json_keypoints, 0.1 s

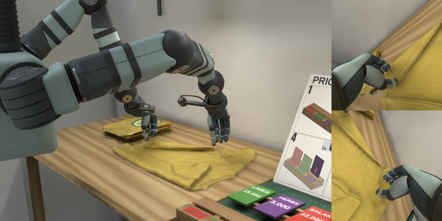R 598 17 69, -7 -7 -99, 71 70 -10, 32, tips 12 17 104, 17 61 105, 4 62 105, -11 62 102. L 476 236 50, 6 4 -100, -76 -65 -8, 32, tips 13 -17 104, 18 -62 105, 3 -62 105, -11 -63 102. Base. Camera -22 -1080 465, 38 90 -23, 91 -40 -5
{"right": {"points": [607.1, 25.6, 188.5, 579.8, -1.2, 71.8, 616.9, 35.4, 66.4], "thumb": [12.5, 16.5, 104.3], "index": [17.1, 61.4, 104.8], "middle": [3.6, 61.7, 104.9], "ring": [-10.6, 62.0, 102.2]}, "left": {"points": [468.5, 231.0, 169.7, 456.4, 219.6, 48.0, 495.8, 253.2, 52.1], "thumb": [12.9, -17.5, 104.1], "index": [17.7, -61.7, 105.1], "middle": [3.4, -62.1, 105.1], "ring": [-10.9, -62.6, 101.8]}, "base": [0.0, 0.0, 0.000]}

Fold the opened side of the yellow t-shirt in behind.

{"right": {"points": [609.5, 25.7, 188.9, 582.8, -0.4, 71.8, 620.1, 36.5, 66.9], "thumb": [12.4, 16.7, 104.3], "middle": [3.3, 62.6, 105.2], "ring": [-10.4, 61.7, 101.7]}, "left": {"points": [468.4, 231.4, 169.5, 456.4, 220.0, 47.8, 495.7, 253.5, 51.9], "thumb": [12.8, -17.4, 104.0], "index": [17.4, -62.4, 104.7], "middle": [3.9, -62.0, 104.5]}, "base": [-0.1, 0.0, -0.001]}
